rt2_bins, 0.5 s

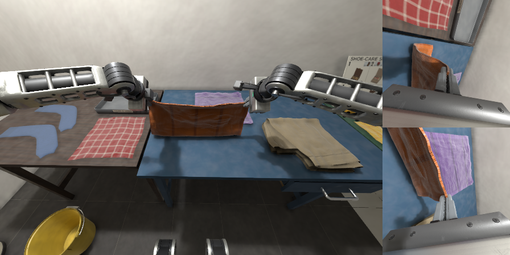R 560 -228 982, 64 -1 -77, 77 -2 64, 3. L 567 176 982, 64 -1 -77, 77 -1 64, 3. Base. Head 0 45. Camera 121 0 1284, 71 0 -71, 0 -100 0

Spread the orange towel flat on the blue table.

0 97 129 97 127 133 128 255 97 129 98 128 132 128 243 128 128 128 128 128
